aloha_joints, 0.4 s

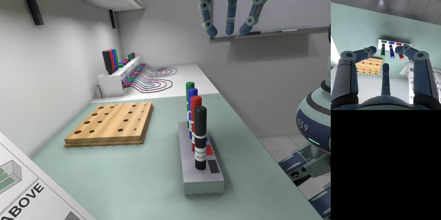R joints -18 -6 109 -3 66 -51, 352 106 271, 3 1 -100, 34 94 2, 50, tips 0 -33 146, 28 16 146, -29 17 147. Torso joints 202. Base. Camera 475 514 277, 6 -91 -41, -100 -3 -9
[-0.306, -0.112, 1.897, -0.058, 1.152, -0.899, 0.35, 0.000, -0.033, 0.146, 0.028, 0.016, 0.146, -0.029, 0.017, 0.147, 0.202, 0.000, 0.000, 0.000]

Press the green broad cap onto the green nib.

done
